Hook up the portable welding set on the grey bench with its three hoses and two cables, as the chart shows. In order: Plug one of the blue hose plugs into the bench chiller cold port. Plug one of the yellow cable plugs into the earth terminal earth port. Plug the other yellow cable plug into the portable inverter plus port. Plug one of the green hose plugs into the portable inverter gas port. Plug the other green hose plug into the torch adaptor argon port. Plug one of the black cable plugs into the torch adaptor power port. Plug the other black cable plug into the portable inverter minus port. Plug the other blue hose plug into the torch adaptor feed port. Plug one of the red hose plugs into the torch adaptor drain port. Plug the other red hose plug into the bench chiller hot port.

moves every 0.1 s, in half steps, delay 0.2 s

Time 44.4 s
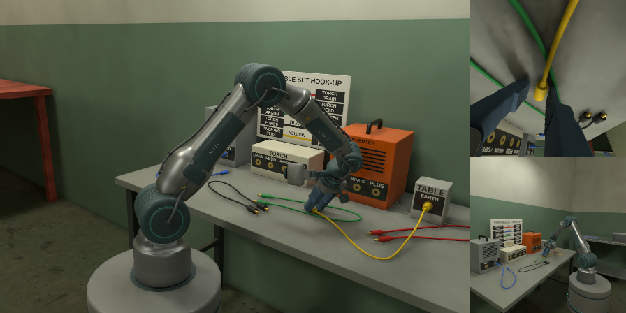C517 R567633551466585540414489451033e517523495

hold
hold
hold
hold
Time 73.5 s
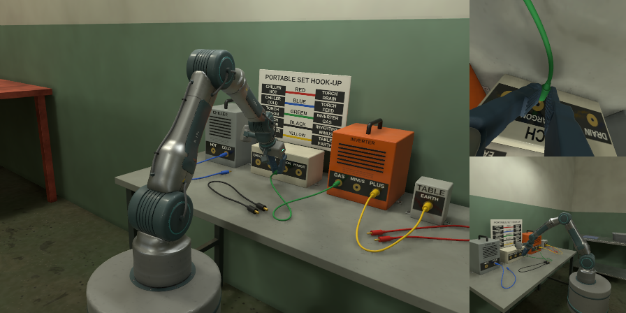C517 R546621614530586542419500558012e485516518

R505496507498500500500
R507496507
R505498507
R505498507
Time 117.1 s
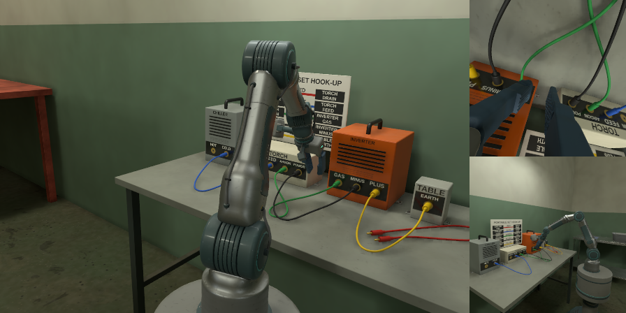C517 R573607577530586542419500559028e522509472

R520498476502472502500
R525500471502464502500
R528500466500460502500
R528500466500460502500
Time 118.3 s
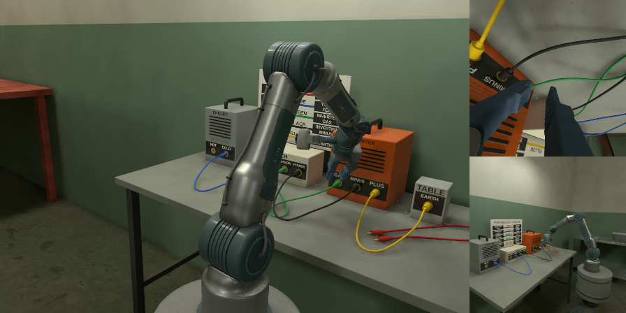C517 R588608559489586550401497484028e536510465

R528502462500460502500
R526502463500460500500
R526500463498460500500
R526500465498458500500
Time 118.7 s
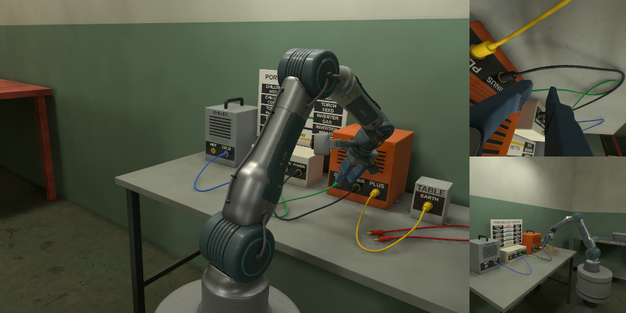C517 R594608552476585546408496460028e545514466

R528500462498460502500
R528502462498460502500
R528502462498460500500
R526502463498458500500
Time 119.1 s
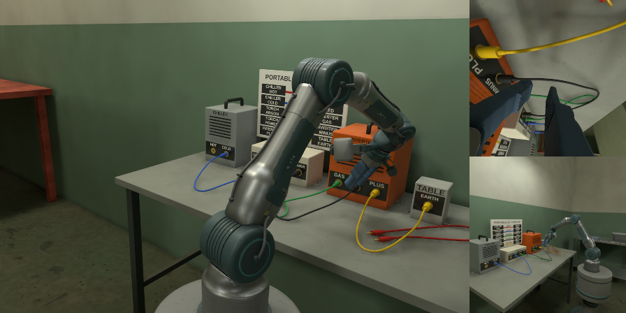C517 R600609545463585537424494436028e553519468

R526500463498458500500
R528500462498460500500
R530500462498460500500
R527500460498460500500
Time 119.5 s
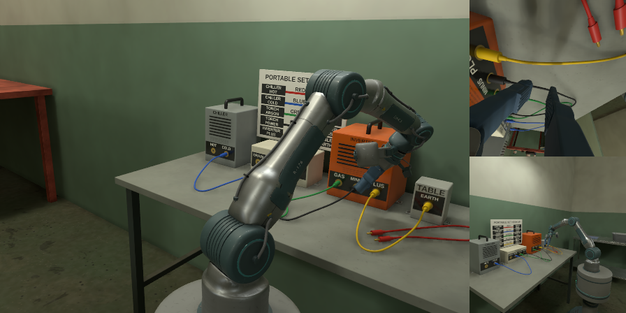C517 R606609538454585524445493416028e561526471

R527502460498458500500
R527502460498458500500
R530502462498458500500
R530500462498460498500
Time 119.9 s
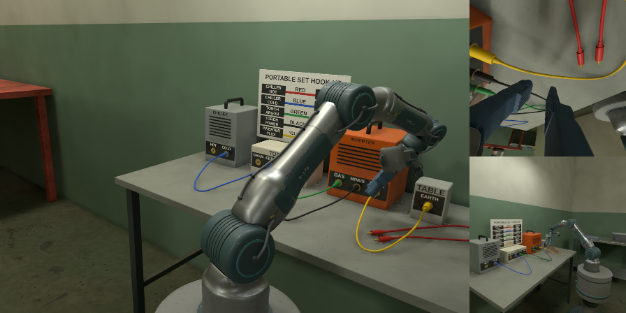C517 R613610529448585506475492403028e568533474

R530500462498460498500
R527500460498460500500
R527504460496458501500
R525508461498460498500
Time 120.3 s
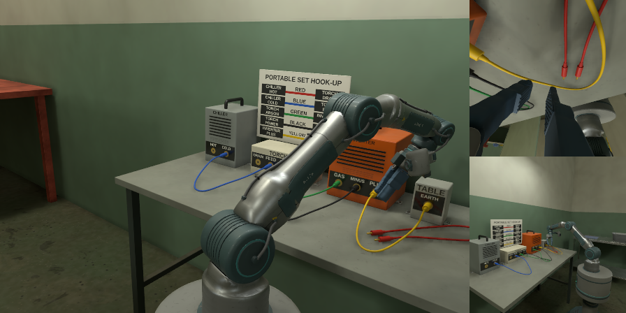C517 R619611521448585491503491400028e574540476

R516522465498466498500
R504534467498474498500
R494540477498484498500
R488534488
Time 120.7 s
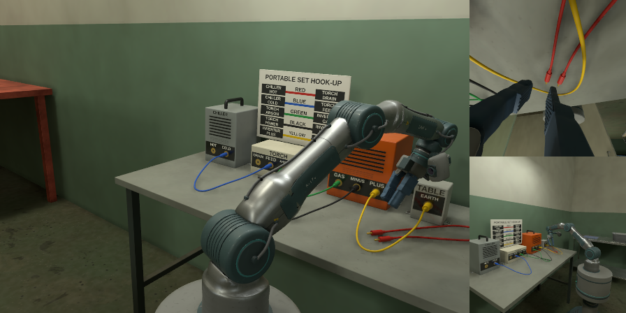C517 R622616514452585478525490404028e576543478

R489518494
hold
hold
hold
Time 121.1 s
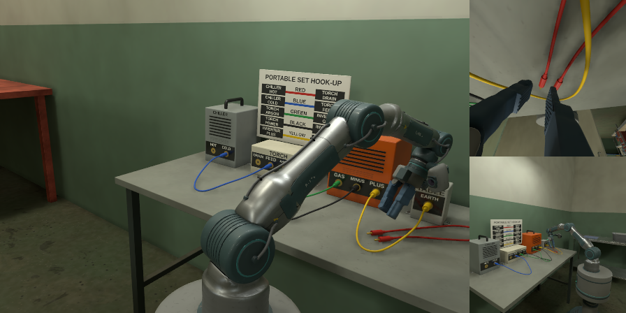C517 R621620513453585478526489404028e575542477

R489508496
R480520491500502500500
R469532487500504500500
R467538486
R471542487502504500500
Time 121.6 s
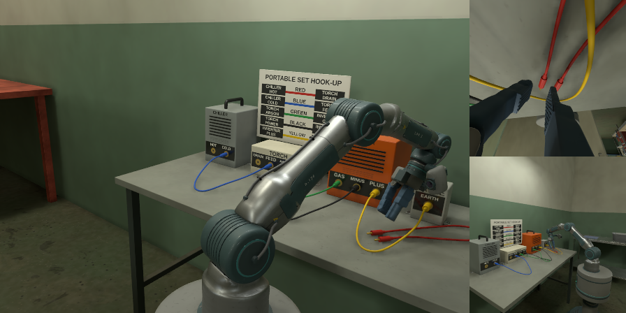C517 R618624512452585478525489404028e573540477

R478540492
R487532494
R489522498
R493510497500500498500
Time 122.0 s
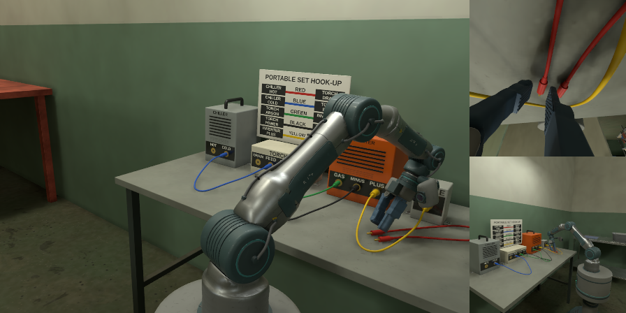C517 R614632510452585480523490403028e573538476

hold
hold
hold
R496500499500500500472
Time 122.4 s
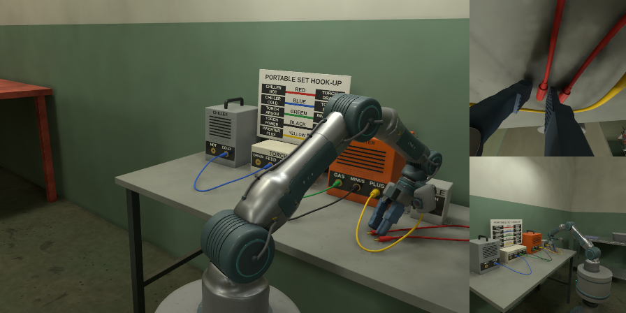C517 R614633510453586480523490403028e572538476

hold
hold
hold
hold
hold
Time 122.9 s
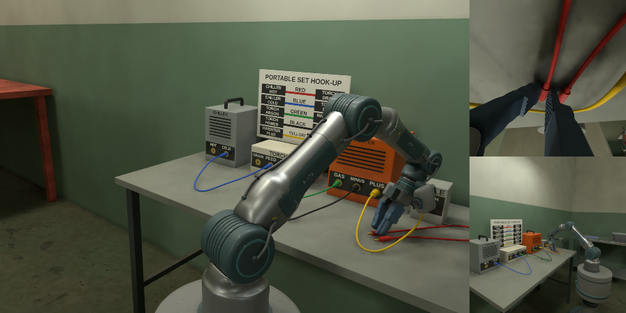C517 R614633510453586480523490403013e572538476

hold
hold
R496480499
R496456499
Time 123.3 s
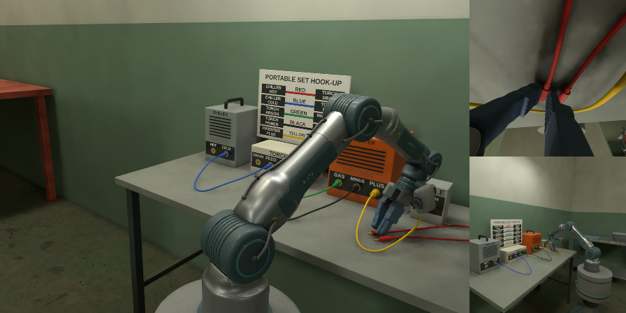C517 R614633510453586480523490403012e572538476

R495420505500506500500
R492400510500512500500
R489388518500520498500
R486388525500526498500
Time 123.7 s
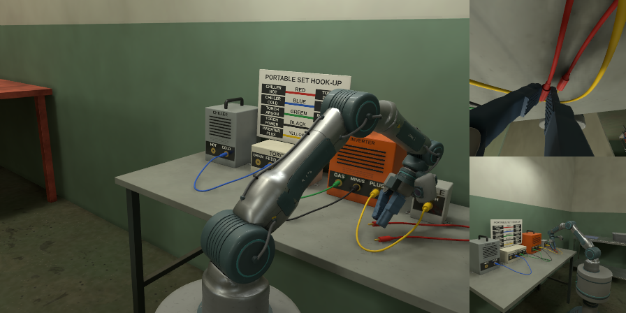C517 R613621511452586481519490402012e569534474

R482388532500532498500
R480390534500534498500
R476390537502536498500
R473394542502538498500
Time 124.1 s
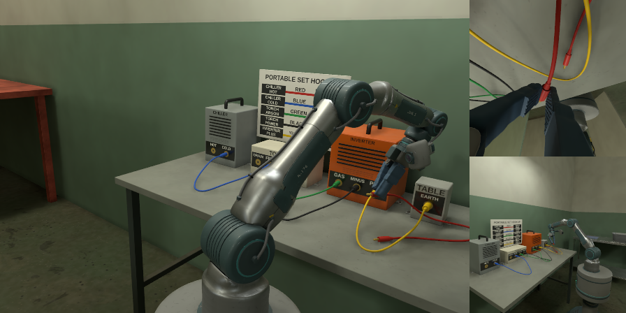C517 R610599517452587491499489401012e564527471

R464402547502538498500
R451412556500538500500
R439424564500538500500
R430436570500540500500
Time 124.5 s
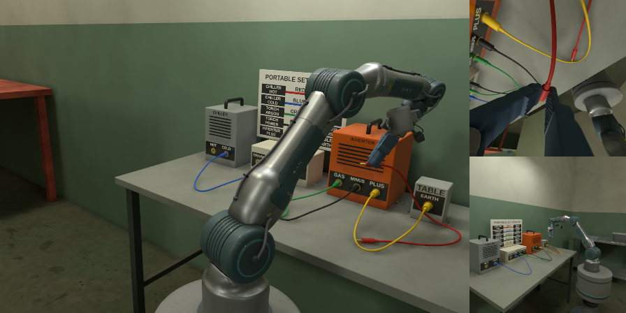C517 R604579527453588504473489404012e557522469

R426442571502540502500
R426444571502538502500
R426444573502538502500
R426444573502538500500
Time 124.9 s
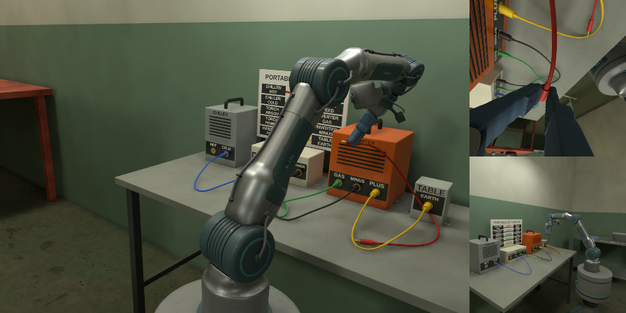C517 R588566543456588518445489417012e547516469

R426444571502538500500
R426444571502538500500
R424450573502538500500
R420456574502538500500
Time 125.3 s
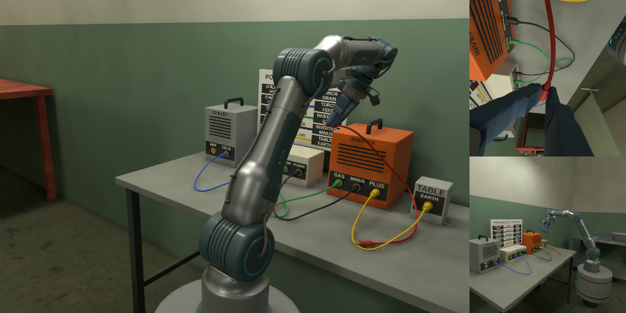C517 R573555558462588529425489435012e538512468

R417464570502538500500
R419472566502536500500
R427482558502532500500
R438488548502526502500
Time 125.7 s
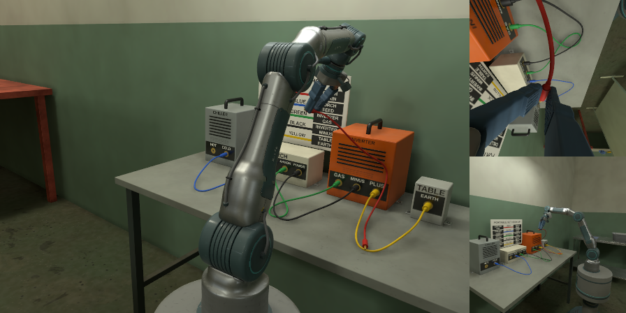C517 R558549572471588537411489456012e529509468

R454492535502518502500
R468494524502512500500
R484496511
hold
